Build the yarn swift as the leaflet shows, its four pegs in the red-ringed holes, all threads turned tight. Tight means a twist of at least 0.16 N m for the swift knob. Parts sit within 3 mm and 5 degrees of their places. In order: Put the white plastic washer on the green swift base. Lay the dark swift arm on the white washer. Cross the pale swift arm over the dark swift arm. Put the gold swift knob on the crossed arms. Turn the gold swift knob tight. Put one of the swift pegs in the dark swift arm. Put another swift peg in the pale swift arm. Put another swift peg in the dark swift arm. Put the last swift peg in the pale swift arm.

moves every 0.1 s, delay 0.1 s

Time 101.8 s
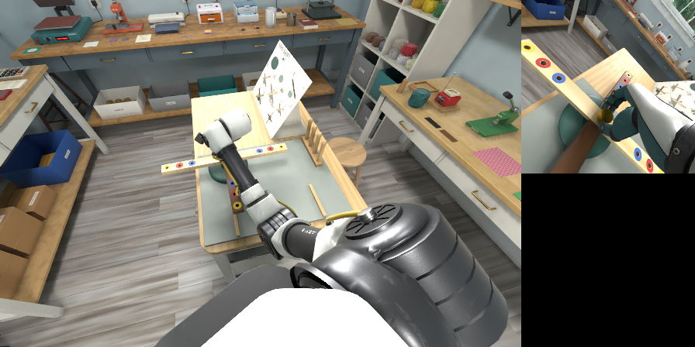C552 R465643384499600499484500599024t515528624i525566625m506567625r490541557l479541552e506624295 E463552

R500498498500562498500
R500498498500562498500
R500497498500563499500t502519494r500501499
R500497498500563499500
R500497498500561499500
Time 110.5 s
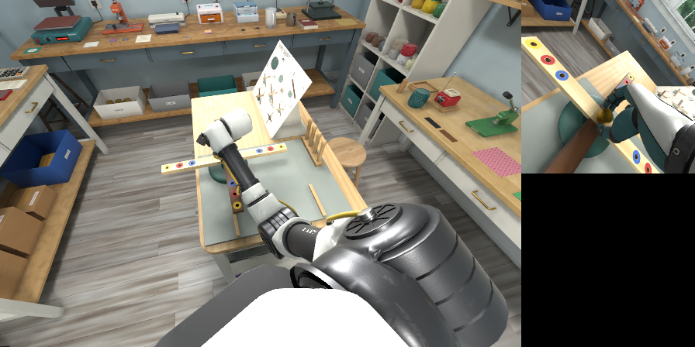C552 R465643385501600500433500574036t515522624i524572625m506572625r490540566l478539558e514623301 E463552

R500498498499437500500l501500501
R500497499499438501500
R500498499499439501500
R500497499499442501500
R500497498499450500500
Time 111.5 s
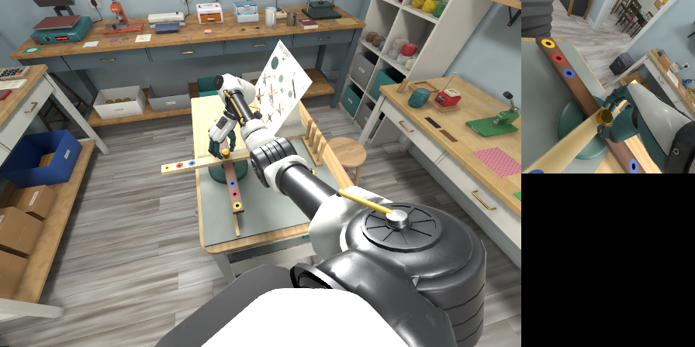C552 R465643384500600500426500433036t515521624i524572625m506572625r490540566l479539559e504592328 E463552

hold
hold
Rt500505500i500495500m500496500
hold
R499498498500501500500t500505500i500495500m500496500
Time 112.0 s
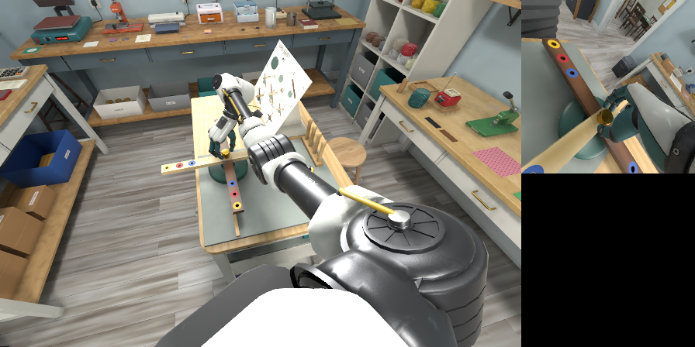C552 R465643384500600500426500433030t516524625i524569625m506569625r490540566l479539559e504591328 E463552

Rt499500500i500495500m500496500
R500498498i500495500m500496500
R500498498501503500500i500495500m500496501
R500498499501514500500t500508498i499497499m500498499
R501498499500526500500t502521494i499493497m500494497r500500498l500500498
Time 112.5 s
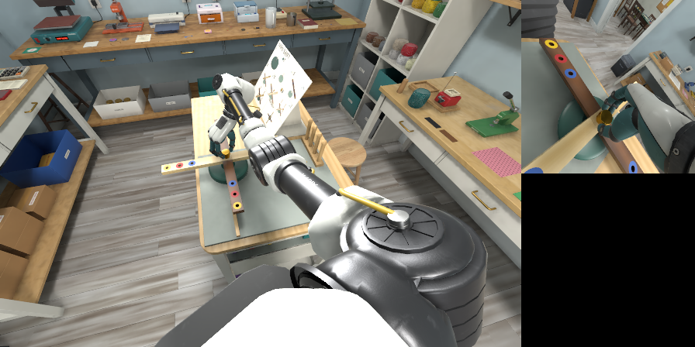C552 R465643384500600500418501442026t515524624i524565626m506565625r490540566l479539559e506595327 E463552

R501498498500533500500t503532489i498487495m500488494r500500497
R501498498500541500500t505533488i498484495m499486494l501500497
R500498498500549500500t505530489r500500497l501501497
R500498497500554500500i497484495m499485494r500500497
R499498497500556500500t505530488i496483494m500484493l500500498
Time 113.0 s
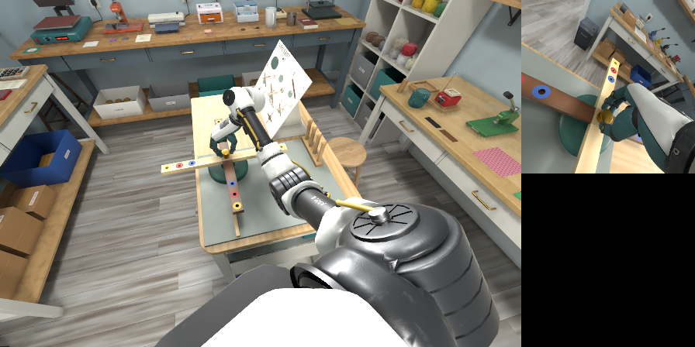C552 R465643384501600500400501505023t514528624i525565626m505566625r490540562l479540555e519613315 E463552

R499498498500557500500r500500497l500500498
R499498498500557500500t506530488l500500498
R499498498501557500500
R500498498501556499500t507530488r500501498l500501498
R500498498500557499500
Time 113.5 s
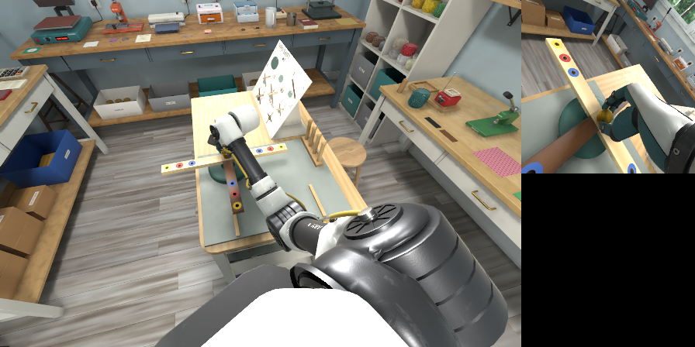C552 R465643384499600500446500584023t514528624i524566626m506566625r490540559l479540553e512624299 E463552

R500498498500556499500
R499498498500548499500i497481493r499501498l500501499
R499498498500538499500
R499498498500531499500
R500498498499529499500t504530488r500502499
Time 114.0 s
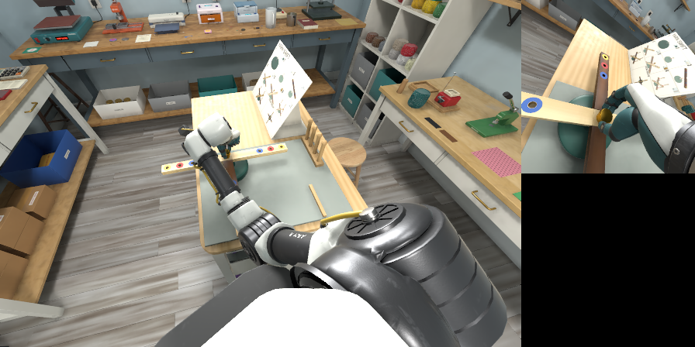C552 R465643385499600500517500599023t516528624i523566626m506565625r490542556l478541551e497622293 E463552

R499498498499528499500t503527490i498483494m500487494
R500497498499528499500t503530488i498481493m500485493
R500497498500528499500
R500497498500528499500t506530489
R500497498500528500500t508530489i496483494
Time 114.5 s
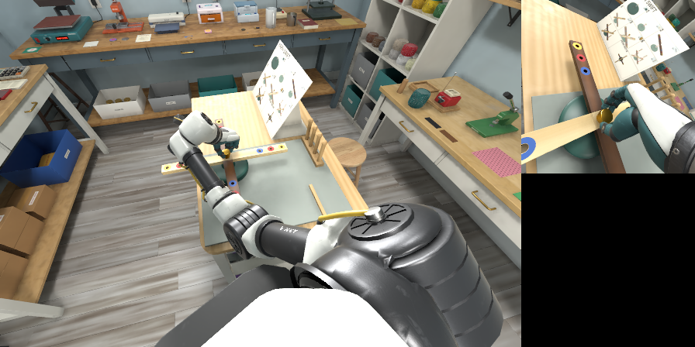C552 R465643384500600500559500581022t512528624i526564625m507567625r490543556l478542551e490615297 E463552

R501497498500528500500
R501497497500523500500t511530489m498483493
R501497497500516500500
R501497497499512500500t514530488
R500498498500497500500
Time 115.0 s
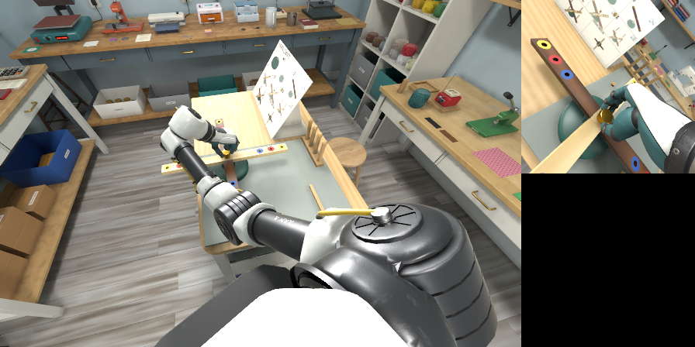C552 R465643384500600500583500556022t511528624i525564625m506566625r490543556l478542551e486609301 E463552

hold
hold
hold
hold
Rt508519494i497489496m500491496
Rt502503500i499498500m500498500
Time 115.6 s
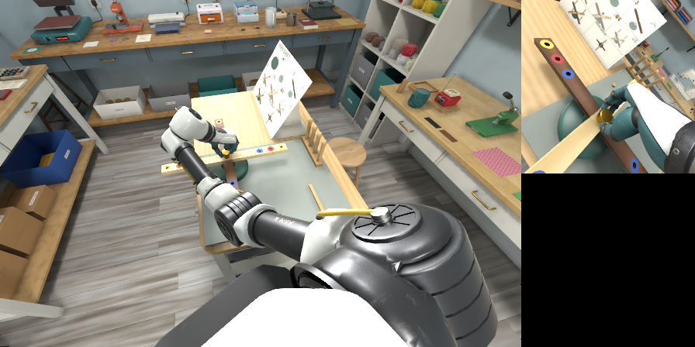C552 R465643385500600501578500562024t512526624i525565625m505566625r490543556l478542551e486610301 E463552

Rt500498500i500502500m500502500
Rt500497500i500504500m500504500
Rt501493500i500508500m500508500r500499501l500499501
Rt502492500i499509500m500509500r500499502l501497503
Rt502494500i499506500m501505500r500498506l500498505
Rt502498500r500499504
R500495498r500499507l500500503
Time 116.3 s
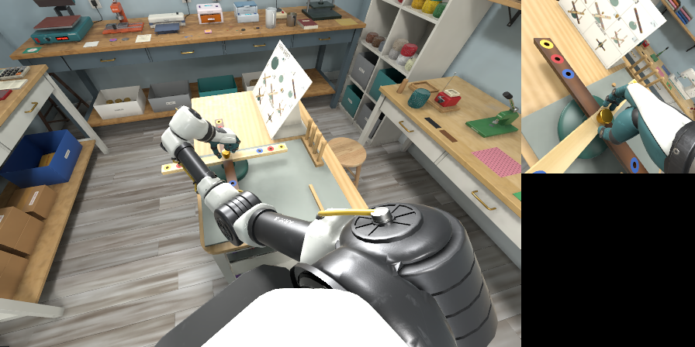C552 R465643385500600500579500562042t514518624i524575625m506575625r490541560l478539554e486610301 E463552

R500487498t501501500r500499505l500501503
R500479499
R500475499l501500502
R500478499r500500501l501500501
R500486498
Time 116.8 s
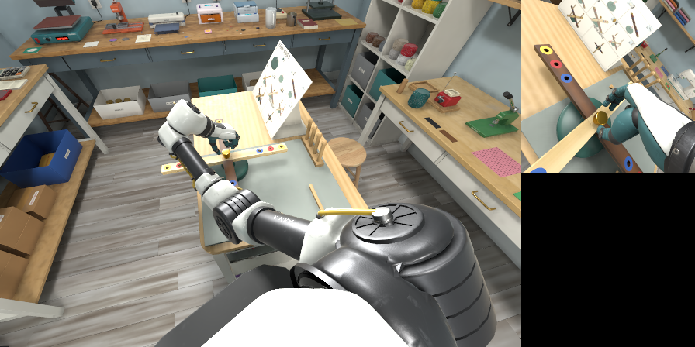C552 R465636385499600500579500562041t515519624i524575625m506575625r490540565l478540558e485608302 E463552

Rl500500501
hold
Rl500499501
hold
Rt500498501i499503501m500497499
Rt500490502i497512502m499485490
Rt500479501i496523501m499473474
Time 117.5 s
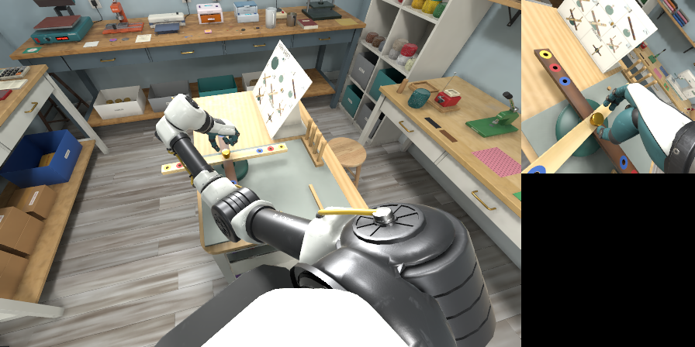C552 R465634385500600500579500562043t515516625i523579627m506570623r490540566l479539560e485608302 E463552

Rt500473499i495526498m499474462
Rt500478497i494519496m501484465
Ri495509497m501495475
Rm501499488
Rm500499494
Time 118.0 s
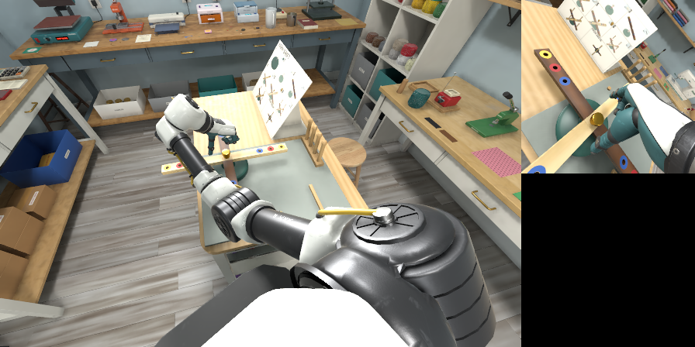C552 R465634385500600500579500562072t515488623i516605624m506544576r490540566l479539560e485608302 E463552

Rt500503501i499497501
R505498498501500500500t500511501i499489501m500500499
R513498498502501501500i500489501
R522499497504503502500t500513500i500487500
R530499497505504502500t500511500i500488500
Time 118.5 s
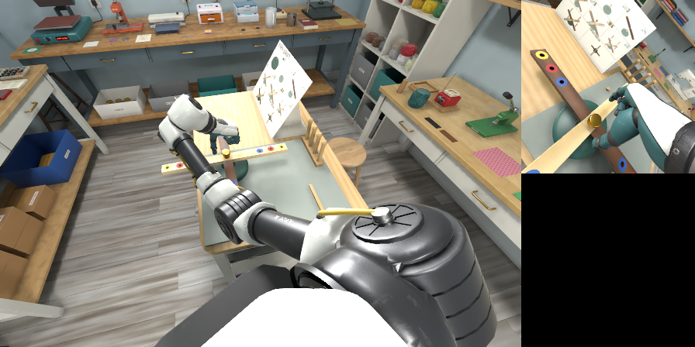C552 R471634384498600504580499560051t515501624i515591625m506544575r490540566l479539560e488611301 E463552

R537500496506504503500t500513500i500487500
R544500495507504503500t500514500i500487500
R548501494508505504500t500512500i500488500
R551502494509506504500t500510500i500489500
R552504494509507504500t500509500i500495500
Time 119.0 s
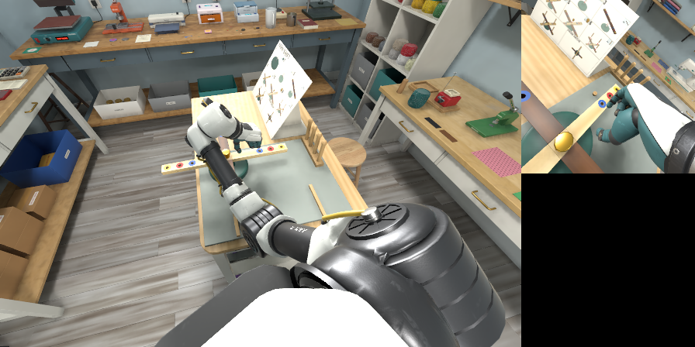C552 R493635383492598517585497553024t515519624i515572625m506544575r490540566l479539560e504623297 E463552

R552506494509507504500t500503500i500495500
R550508493509507504500t501504499i501493499m500500499r500500499l500500499
R549510492509506504500t501501500i500498500r499500500l501500500
R550512492509507504500t501508499i501493499r500500499
R550513492509507504500t500500501i499502501r500500501
